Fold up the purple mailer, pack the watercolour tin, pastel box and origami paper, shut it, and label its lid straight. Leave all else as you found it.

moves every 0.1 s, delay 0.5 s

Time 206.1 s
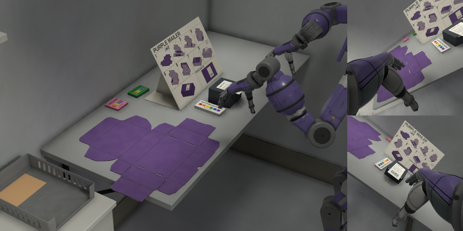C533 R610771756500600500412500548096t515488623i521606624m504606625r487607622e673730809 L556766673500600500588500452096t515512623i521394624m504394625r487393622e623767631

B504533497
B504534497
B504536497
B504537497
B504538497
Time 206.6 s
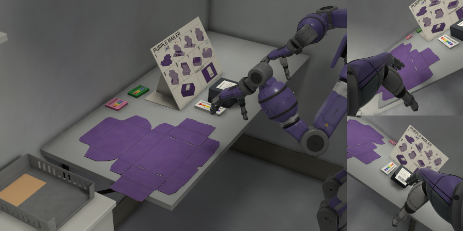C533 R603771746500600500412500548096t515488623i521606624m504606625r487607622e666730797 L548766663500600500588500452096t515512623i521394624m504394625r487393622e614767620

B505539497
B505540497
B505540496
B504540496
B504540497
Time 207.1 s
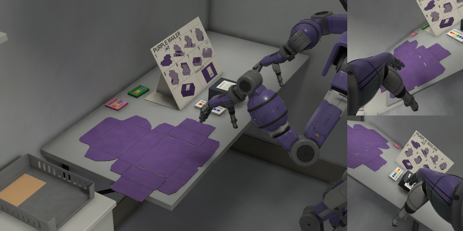C533 R592771729500600500413500549096t515488623i521606624m504606625r487607622e656730782 L535766647500600500587500451096t515512623i521394624m504394625r487393622e602767605

B504541497
B505541497
B505543496
B505542496
B504541496
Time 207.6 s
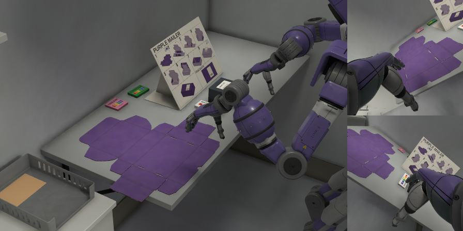C533 R581771715500600500414500550096t515488623i521606624m504606625r487607622e645730765 L524766633500600500586500450096t515512623i521394624m504394625r487393622e588767589

B504541497
B504539497
B505539497
B505538497
B504538497
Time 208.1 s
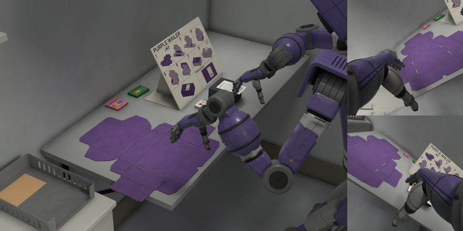C533 R568771698500600500414500551096t515488623i521606624m504606625r487607622e633730747 L510766617500600500586500448096t515512623i521394624m504394625r487393622e574767572

B504536497
B504535497
B504532497
B503531497
B503530498
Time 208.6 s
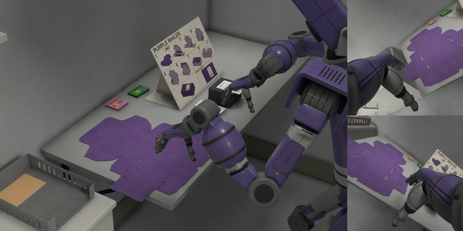C533 R555771681500600500415500553096t515488623i521606624m504606625r487607622e622730731 L496766601500600500585500447096t515512623i521394624m504394625r487393622e561767557

B503527498
B503526498
B503523498
B502521498
B502519498
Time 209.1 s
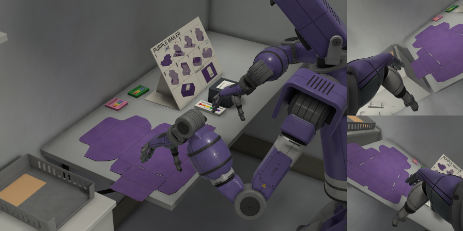C533 R546771669500600500415500553096t515488623i521606624m504606625r487607622e613730718 L486766589500600500585500447096t515512623i521394624m504394625r487393622e550767544

B502517499
B502515499
B501513499
B501510499
B501507499
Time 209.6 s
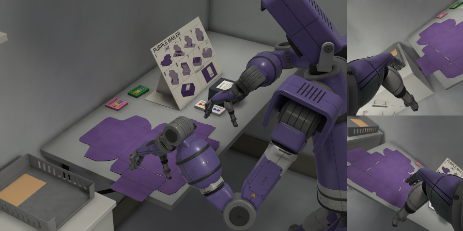C533 R540771661500600500416500554096t515488623i521606624m504606625r487607622e606730709 L479766582500600500584500446096t515512623i521394624m504394625r487393622e542767535

B500505500
hold
hold
hold
hold
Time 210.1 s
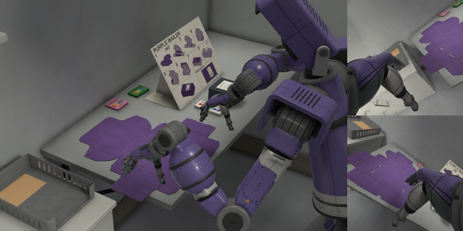C533 R536771656500600500416500554096t515488623i521606624m504606625r487607622e602730704 L475766578500600500584500446096t515512623i521394624m504394625r487393622e538767530

hold
hold
hold
hold
R500502500e500505499 L500502500
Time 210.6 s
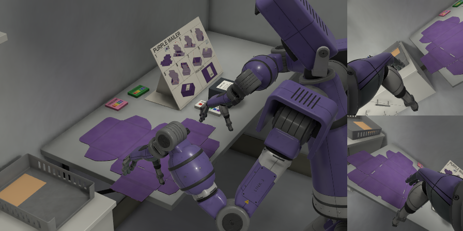C533 R536771656500600500416500554096t515488623i521606624m504606625r487607622e602730703 L475766577500600500584500446096t515512623i521394624m504394625r487393622e538767530

R500508500e502524496 L500508500e499504493
R501517499499500499500e502545492 L501517500499500499500e497509487
R501524499e502557489 L501524499e496515485
R501527500e502560487 L500527499e498518485
R500526500e502555487 L500526500e498518487
R500523500e500547488 L500522500e497517489
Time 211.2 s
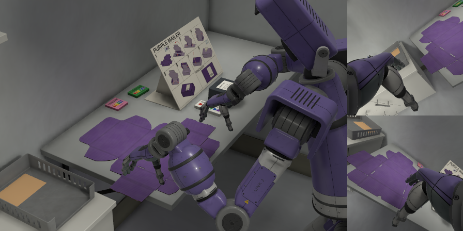C533 R536772656500600500416500554096t515488623i521606624m504606625r487607622e602734703 L475767577500600500584500446096t515512623i521394624m504394625r487393622e538768529

R500521500e499542489 L500520500e496516490
R500520500e499542488 L499519500e496515490
R499518500e499541486 L499518500e496514490
R499515500501500501500e498540484 L500515501501500501500e496511489
R499510500e496536483 L500509501e494506488
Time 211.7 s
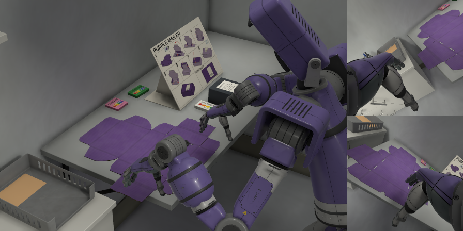C533 R536784656501600499416502554096t515488623i521606624m504606625r487607622e604762697 L475780577501600499584499446096t515512623i521394624m504394625r487393622e537776522

R500504501e498525485 Le495500490
Re499509492
hold
hold
hold
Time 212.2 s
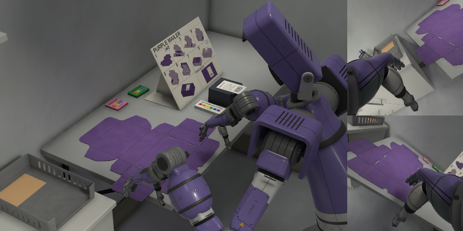C533 R536794656500600499416500554096t515488623i521606624m504606625r487607622e603783689 L475789577500600500584500446096t515512623i521394624m504394625r487393622e534783516

R490504518501494502500t500502501i500499500m500499500r500499500 L491505518503503503500t500498500i500501500m500501500r500501500
R480506536502489505500t500507502i500496501m500498500r500498500 L482509536507507507500t500493502i500504501m500502500r500503500
R474507547502488507500t500503501i500498501 L477511546508508509500t500495501m500503500r500502500
R474506546502488508500t500506501i500496501m500496500 L477510545507507509500t500500501i500501500r500502500
R475505545502489509500t500503501i500498501m500497500 L477509545507507508500
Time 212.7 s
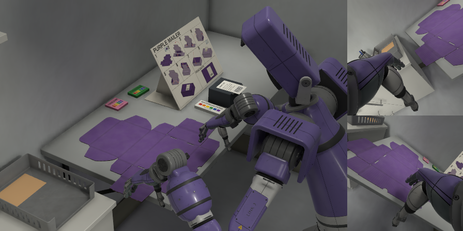C533 R536794656500600500416500554096t515488623i521606624m504606625r487607622e603786687 L475789577500600500584500446096t515512623i521394624m504394625r487393622e533782515

R475504545502491510500t499500500i500499500r500499500 L477508545508508508500t500501500m500501500r500502500
R474504547502492511500t500497499i500501500r500498500e516488511 L476507546508508509500m500501500r500501500
R474503545502493511500r500498500e511489509 L476507545508507509500i500501501m500501500r500501500
R473503546502495511500e505492507 L475507545507507508500m500501500
R473504545503496511500t500499500 L474508545506506507500m500501500
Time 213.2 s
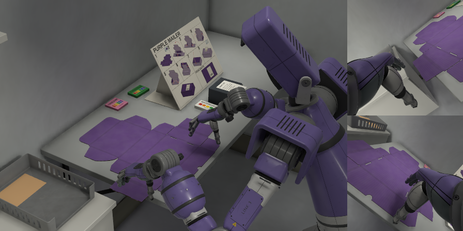C533 R525797675491600502408490538093t515495625i521601626m504603625r487605622e615780697 L465793596489599511577516438096t515508624i521398625m504397625r488396622e529787527

R472504544503497510500 L474508544506505506500
R471503545503498510500r500499500 L474508545506505506500
R471504543503499509500t500501500 L474508543505504506500
R471505543504499508500i500499500 L474507541505504505500t500499500r500501500
R471505541504500508500 L480505532504503504500t500497501m500501500
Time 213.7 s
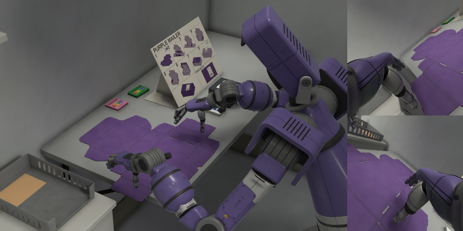C533 R511798698473596504407473525095t515492624i521602626m504602625r488603622e619775701 L453797621479594526564533431096t515508624i521398625m504398625r488398622e524788543

R473504538503500507500 L486504522502502503500t500492502i500502501m500503501
R482503524502500505500i500501500 L493502511501501502500t500499500i500498499m500501500
R493500510 L497500504t500503499i500500499m500499500
R499500501 Li500499500
Lm500499500
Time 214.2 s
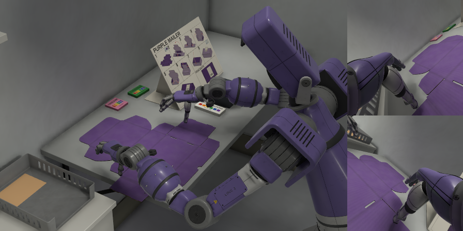C533 R495801721459591508411458520094t515493624i521601626m504602625r488602622e609772701 L439801643473589536555545430094t515507624i521398626m504398625r488398622e517784561

R499501500 L500502500t500501500
R499505500 L500506500
R500510500m500499500 L500510500t500499500m500501500
R501512500t500504501i500501500 L500511500t500496501i500499500
R501512500t500510502i500497501m500497500r500497500 L500511499t500490502i500503501m500503500r500503500
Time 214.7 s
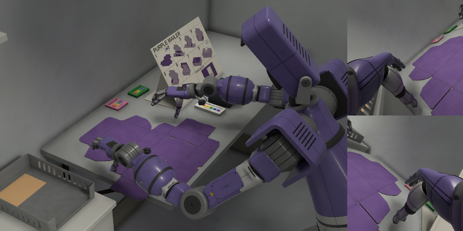C533 R489801729454588510414453519094t515493624i521602626m504602625r488602622e604770701 L437801647472588537553547430094t515507624i521398625m504399625r488398622e516783564

R501511500t500502500i500498500m500497500 L500511499t500498500i500502500
R502511500t500501499m500495500r500496500 L501512498t500499499i500503500m500504500r500504500
R502510500r500497500 L502510499i500500499r500503500
R502509499m500498500 L502508498
Ri500504498 L501506499
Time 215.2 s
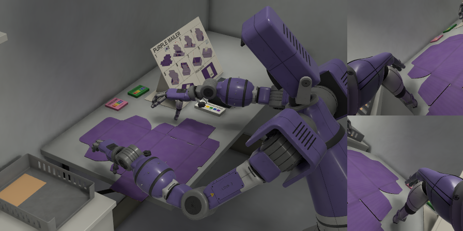C533 R489806729454588510414453519089t515497625i521601626m504601625r488601622e603771700 L436805647472588537553547430089t515504625i521399626m504400625r488399622e517783564

Ri500504498
R500505497t501503500i500506498m500499500 L503505501
R501505493t501507501i500504499m500497500 L507505502t500497500i500493498m500501500
R504505489t501510501i500501500m500496500 L511505502t501491501i500497499m500503500
R506504487500500500500t502494500i500502498m500501500 L514504500t503486501i500502500m500505500
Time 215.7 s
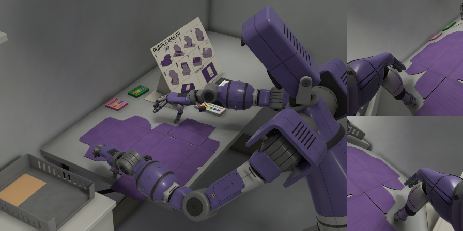C533 R490809729454588510414453519082t515499624i521595627m504596625r488597622e604772700 L437809646472588538553547430081t515501625i521405627m504404625r488403621e518784563

R513503486500501499500t502489499i500502498 L519503495500500499500t503508500i500498499m500499500
R520502484500501498500t502485499i500502498 L523502489499500499500t502515499i501495498
R526504482499500497500t503486498i501503498 L527502484498500498500t501518498i501493497
R530505479499500497500t503487498i501504498 L531504480497500498500t502515498i500495498
R533506478499500497500t503488498i501504498e533505500 L533505479497500498500t502514497i500495498e523515478
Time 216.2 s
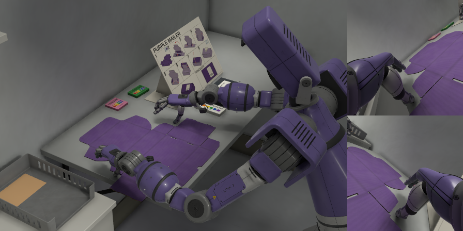C533 R492810725454588510414453519071t514508625i521596627m504593625r488597622e606775699 L441810647472589537553546429069t513490625i521407628m504407625r488404621e521787562

R534506477499500496500t502488498i500504498 L535506478497500497500t502513497i500496498
R533506478499500496500t502488498i500504498 L534507479497500497500t502512497i500496498
R530507480499500496500i500504498 L530506481497500498500i500496498
R527507482i500504498 L526506483497500498500t501511498i500495498
R522507486499500498500i500504498 L522506486498500498500i501495498
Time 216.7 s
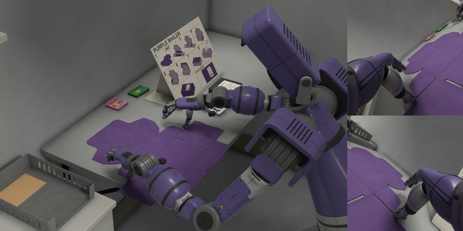C533 R505809716458590510412457520080t515500625i521594627m504596625r488597622e620779698 L455809638473590534554543428080t515500625i521406627m504404625r488404621e529794551

R513506492i500505498 L513506492i501495498
R505506496t502491497i500505498 Li500496498
Ri500505498 L501506499t502508498i500496498
Ri500504498 Li500496498
R502504498499500500500t501497500i500507498m500499500r500499500 L500505499t502508498i500496498
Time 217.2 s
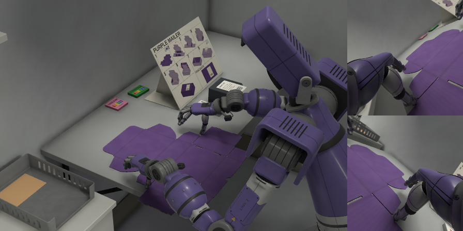C533 R519810706462592509410461520083t515497625i521594628m504596625r488597622e634779697 L470810629476592530556538427084t515504624i521406627m504404625r488404621e538797541

R503493493496500501500t501501501i500505498 L495499498501502500500t502508498i500496498
R504484486493500502500t501505501i501502498m500496500r500496500 L491493497503504500500i500496498
R506484476488499505500i501496498m500497500 L493491497506509501500t501505499i501496498
R509494467484499506500t500505500m500495500r500495500 L498494498509514502500t499495502i501495498
R510501465482499507500t500504500i500499499 L500497498510516503500t499492502i500495498
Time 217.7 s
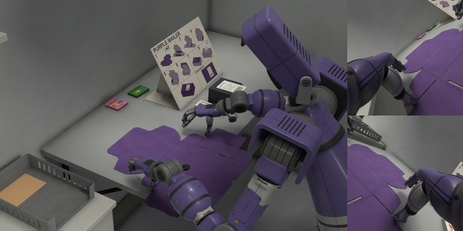C533 R520810705463593508410462520084t514497624i521594627m504596625r488597622e635779697 L471810628477593530556538426084t515503624i521406627m504404625r488404621e539797540

R509502464481499507500t500504500i500495500m500495500r500495500 L500498497511516503500i500495498
R509503464481499507500t500504500i500494500 L500498497511516502500i500496498e493491490
R509503464481499507500i500497500m500499500r500495500 L500498498511517501500t499499500i500496498
R509503464481499506500t500516499i499492500m500495499 L501497499511517502500i500496498
R509503465482500506500t500503500i500495500m500495500r500496500 L501498499511516502500i500496498
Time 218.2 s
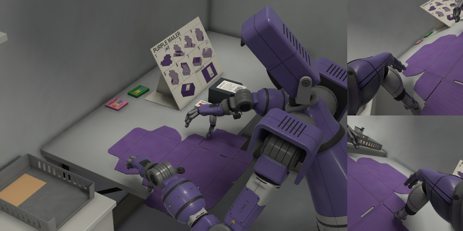C533 R523805693457590490412461527074t515502625i521592625m504591625r488591622e641780695 L469807627481589541544545422088t516508624i521406627m504404625r488404621e533792533

R509503464482499507500t500503500i500495500m500495500r500496500 L501498499510516502500i501496498
R509503463481499507500t500505499i500496500r500494500 L500498499510517503500i501496498
R508504465482499506500t501519497i500490499m500496499r500496500 L500498499510517503500i500496498
R508507467483499505500t500502500i500497500m500496500r500497500 L500499500511517502500i500496498
R506513477488499504500t500501500i500497500 L500498499509515502500i500495498
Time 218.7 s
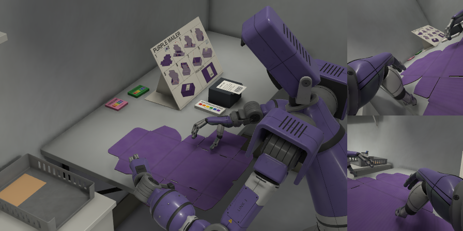C533 R528806671446574459417462540054t515514624i521583625m504584625r488584622e649786686 L469806627495578563516563424083t515503624i521406627m504404625r488404621e531790533

R504519487494500503500t499492502i500503501 L500499500508513502500i500495498
R502516495498500503500 L500499500504508501500i500495498
R501511497501500504500t500496500 Li500496498
R502506498506500508500 Li500496498
R503505498509500513500 L500501500500500500500i501496498
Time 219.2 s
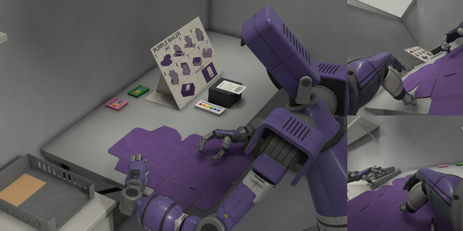C533 R532808654440552439420466550042t515520624i521576625m504578625r488579622e654790678 L470804627512564576492576436083t515503624i521406628m504404625r488404621e524789544

R503504497511499516500t497496500 L501501502i501496498
R503504498511499516500t496496500 L503500506i500496498
R502503498507500510500t496496500r499500500 L508500514i500496498
Rt495495500 L513501521i500496498
R500502500500500499500 L514501522i500496498
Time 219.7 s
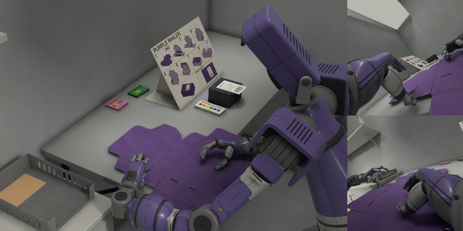C533 R533813652433547442425454548045t518518624i521578626m504578625r488579622e654789680 L471804627517562577486579440083t515503624i521406627m504404625r488404621e522787547

R499502501498500496500 L511500517i500495498
R498501502496500492500t495495501 L506500510499500500500i500495498
R498501502494500490500 L502499504t500499500i501495498
R497501502493500489500t495495500 L501499502499500500500i501496498
R497502502494499488500t496495500 L501499502i500496498
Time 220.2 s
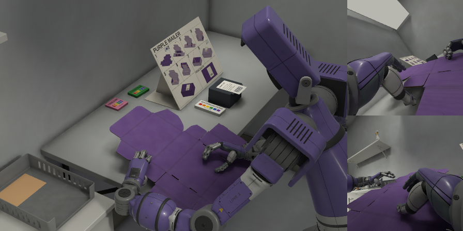C533 R533813651427542446434439543046t516517624i521578626m504578625r487579622e653788681 L475804634517561577486579440083t515503624i521406628m504404625r488404621e524790550

R498503502494499488500t496495500 L500500502499500500500t501499501i500496498
R498504501494500488500t496493500i500502500m500503501r499502501 L500499501i500496498
R499505501494500489500t496492500r499503501 L501498502499500500500i500496498
R500507500494500490500m500502500 L502497503t501498500i500496498
R500508499495500491500t496489499i500503499m500502499r499504500 L504491508498500501500i500496498
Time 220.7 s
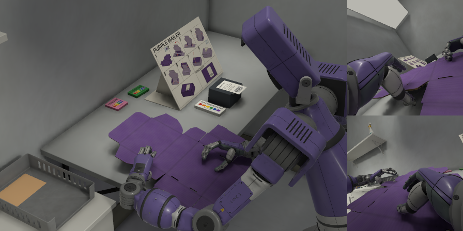C533 R532813652434547441425454548047t515516625i521578626m504578625r488579621e654788680 L477803637517563576486578439083t514503624i521406627m504404625r488404621e525790550

R501508499497500492500t495489499r498505500 L508485514496500501500t501502500i500492498m500503500r500503500
R501508498t495489499i500502500 L511484519495499501500t500503500i500498498
R501508499499499497500t494490499 L513489523495499501500i500503498m500505500r500505500
L515497526494500501500i500508499e497498505
Rr496502501 L516505527492500501500t501491502i500497501m500501500r500501500
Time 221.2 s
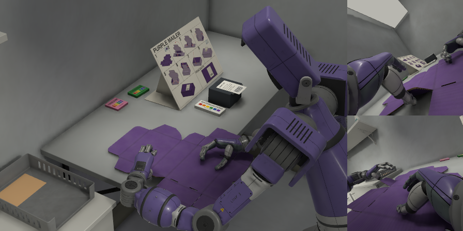C533 R532812653441550437420471552050t516515625i521580626m504580626r489581622e654790678 L478802638517564575486577438082t515502625i521406628m504404625r488404621e525790550

L514513524491500502500
Rt497500500i500498500m500499500r497500501 L512518521492500502500t501488501i500499500m500502500r500502500
Rt499506500i500496500m500498500r498500501 L508520515493500501500t501490501i500504500m500503500
Rt499512500i500493500m500497500 L506518510495500501500t501492500i500503500m500503500
Rt499510500i500496500 L503512505497500501500t501495500i500500499m500502500
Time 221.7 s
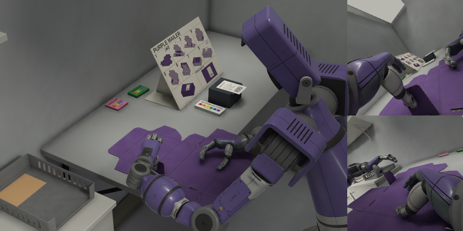C533 R532812652443551435419475552056t516511624i521582626m504582625r490583621e654790677 L485798650515573567484568429083t514506624i520407626m504409625r488409621e523789552

Rt499503500i500499500m500499500 L500506500t501495500i500499499
Rt499494500i500503500r497496500 L499505499t501495500i500499499m500502500r500501500
Rt499491500i500505500m500503500r498498500 L499505499t501495499i500499498m500503499
Rt499491500 Lt500494499i501500498m500504499r500502500
Rt498491500i500503500r497498501 L500504499t500492498i501504497m500506499r500504500
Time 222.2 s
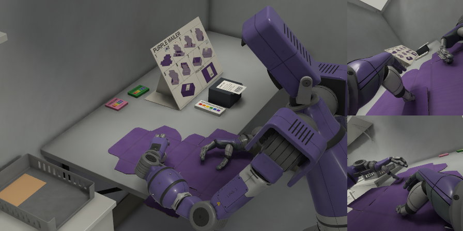C533 R533813652443551436419475552045t516519624i521577626m504580625r490584621e654790677 L490806657513580559483560422066t515492626i520411628m504412625r488410621e523789556

Rt498492500 L500503499t501489498i500508498m500509500r500508500
Rt497492500r496498501 L499501498t501487497i500510498m500510499r500509500
Rt496493500 L496494494503500499500t501486497i500512498m500509499
Rt496493500r495498501 L493487489505500499500t499512502i500501500m500499501
Rt495494500 L489483482508500498500t498518503
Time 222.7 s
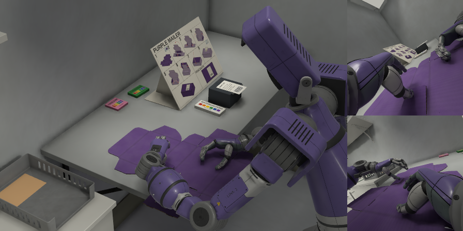C533 R532813652443551436419475552051t517516624i521581626m504582625r491583621e654790678 L489807656513581558482559421054t515483625i521414627m504416625r488412621e524790556

Rt495494500r495498501 L487483478509500498500t498521502
Rr494498501 L484489474509500498500t500509500
Rt495495500 L483492472508500498500t501499500
Rr494498501 L484485474506500498500t501495500
Rt495496500 L486474478
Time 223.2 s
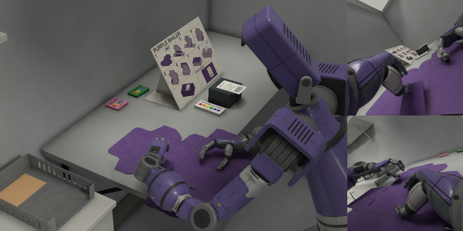C533 R532812652443551436419474552056t517511624i521582626m504582625r489583621e654790678 L487803652514576563483565426042t515481624i521424625m504424625r488422621e524790553

L491480488
L496493496
Rr495499500
Rt495497499
hold
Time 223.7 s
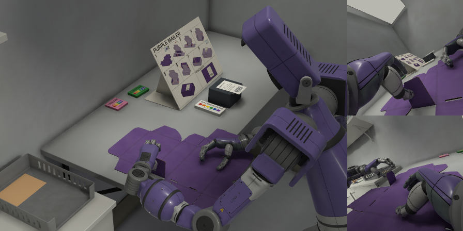C533 R532812652442550436419474552057t516510625i521582626m504582625r488582622e654790678 L480796640516568572486574434048t515486625i521423625m504423625r488422621e523788547

hold
hold
L499501502
Rt495498500
hold
hold
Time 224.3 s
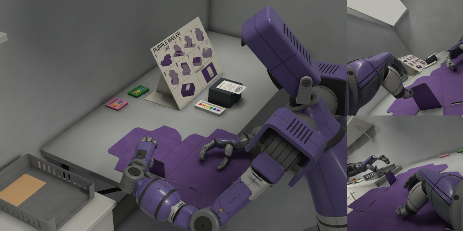C533 R532812652443550436419474552057t515510624i521582626m504582625r487583621e653790678 L478792637516568572486574434047t515485625i521423625m504423625r488422621e523788546

R500498500500499497500 L520501492501500500500t500499500i500501500m500501500r500501500
R499488500502498497500t498501500i500498500m500498501r498497500 L541501484m499500500r500502500e528514466
R496486499506495498500t501506500i500497500m500499500r501497500 L553504482502499500500t500495500i500503500m500501500e537515460
R493489499510491500500t504520498i500490499m500495499r503496500 L555506486503499499500t500498500i500501500m500501500
R492496500512488500500t504532493i499483497m500491498 L554510489503499499500t500496500i500503500m500502500
R491499500514487501500t501499500i500497500m500496500r501496500 L554513489503499499500t500501500i501500500m500501500
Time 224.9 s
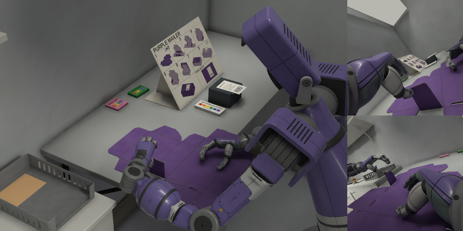C533 R532812652443551435418475551057t513510624i521582626m504582625r486583622e654790678 L481792637516567572485574434047t515484625i521423625m504423625r488422621e524789544

R492499500514487501500t500490502m500498501 L552513488503499499500
R491499499514487501500t499488503i501504501m500500501r500497500 L554514486503499499500t500501500i500499500r500501500
R491500499514487501500t500500501i500499500m500501500r500497500 L552515485
R491500498515487501500t500509499i500494500m500499500r500495500 L551516485502500499500t500499500m500501500
R492500499515487501500t500502500i500497500m500496500 L551518485502499499500
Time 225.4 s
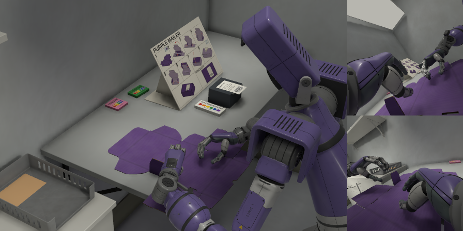C533 R529808652454563437411468533023t516533621i520568624m504575624r487577622e646785689 L509796629514564575487577437041t515481625i521426625m504425625r488423621e546796527

R492499498514487501500t500502500i500496500r500495500 L549520487502499499500t500499500i500501500r500501500
R491499498514487501500m500496500 L542524493502500500500
R491500498514487500500t500503500i500496500m500496500r500496500 L532527501502500500500t500499500
R491501498514487500500m500496500r500497500 L516527510
R492500498514487501500t500504500i500496500m500496500r500496500 L503523515
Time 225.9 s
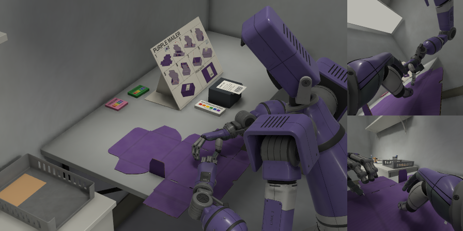C533 R525809651468579448408461498031t515526624i521569625m504573625r487571622e634777699 L539805620513561578490579440041t515481625i521425625m504425625r488424622e573796516

R491500497514486501500t500504500m500496500r500497500 L498515512
R492500498514487501500t500504500i500496500m500496500r500495500 L499506504500500500500
R492500497514487501500t500504500i500497500m500496500
R492500498515487501500t500504500i500496500m500496500r500495500
R491500498515487501500t500504500i500497500m500496500
